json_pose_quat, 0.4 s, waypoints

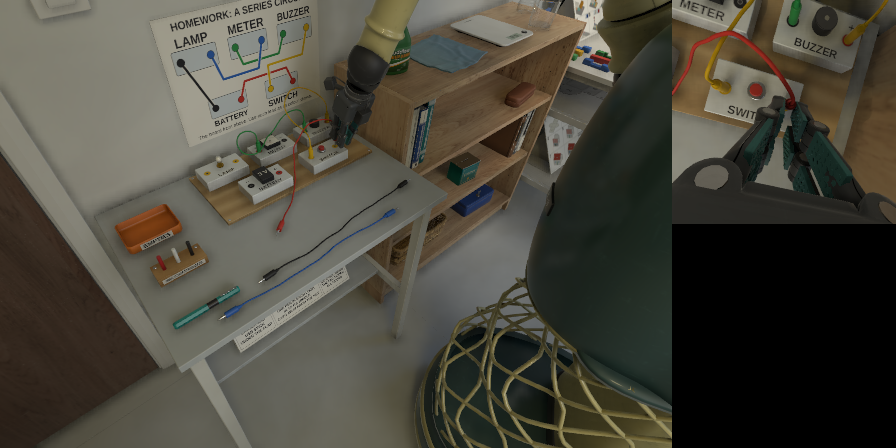R 665 -228 82, 32 -16 -93, -47 -88 -1, 11. Base. Camera 344 580 647, 27 -64 -72, -92 -38 0
{"arm": {"position": [0.665, -0.228, 0.082], "rotation": [0.040, 0.954, -0.237, 0.178], "gripper": 0.011}, "base": [0.000, 0.000, 0.000]}

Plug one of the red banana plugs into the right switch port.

{"arm": {"position": [0.667, -0.226, 0.077], "rotation": [0.039, 0.954, -0.237, 0.178], "gripper": 0.000}}
